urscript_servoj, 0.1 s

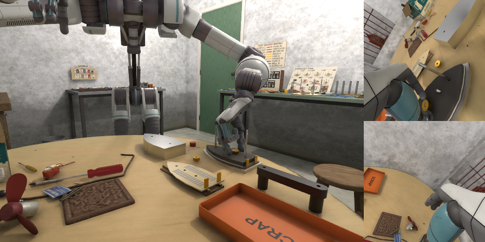R joints 81 58 -51 131 -127 93 -120, 613 -212 422, 0 0 -100, 100 0 0, 119, tips 21 -14 152, 30 130 154, 6 130 155. L joints 42 60 -47 106 68 -38 -50, 619 293 53, 34 12 -93, -29 96 1, 15, tips 21 -33 153, 23 -84 155, 9 -53 89. Torso joints 503. Base. Camera 1236 -54 291, -95 25 -21, 25 97 0
servoj([1.4097, 1.0122, -0.8959, 2.2854, -2.2119, 1.6245, -2.0894]) # right
rq_move(0) # right
set_thumb([0.021, -0.014, 0.152]) # right
set_index([0.030, 0.130, 0.154]) # right
set_middle([0.006, 0.130, 0.155]) # right
servoj([0.7260, 1.0534, -0.8265, 1.8425, 1.1918, -0.6669, -0.8708]) # left
rq_move(222) # left
set_thumb([0.021, -0.033, 0.153]) # left
set_index([0.023, -0.084, 0.155]) # left
set_middle([0.009, -0.053, 0.089]) # left
set_torso([0.503])
set_base([0.000, 0.000, 0.0000])

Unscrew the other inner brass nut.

servoj([1.4093, 1.0131, -0.8951, 2.2848, -2.2109, 1.6229, -2.0901]) # right
servoj([0.7988, 1.0447, -0.8625, 1.7507, 1.5362, -0.7723, -1.3441]) # left
set_thumb([0.021, -0.033, 0.154]) # left
set_middle([0.009, -0.053, 0.091]) # left
set_base([0.000, 0.000, 0.0001])
